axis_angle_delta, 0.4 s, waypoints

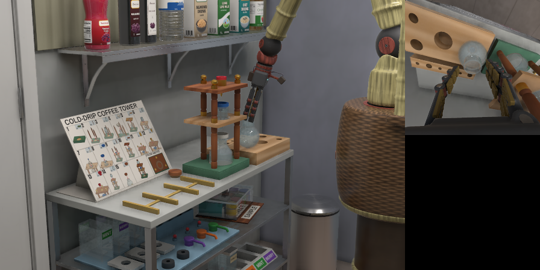R 590 -156 180, 25 6 -97, -23 97 0, 64. Base. Camera -282 1963 657, 44 -87 -24, -89 -45 0

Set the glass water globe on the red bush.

position: 0.6 0.2 -2.3; rotation: -0.05 -0.24 0.97 0.2; gripper: 3.7
base: 0.0 0.0 0.0
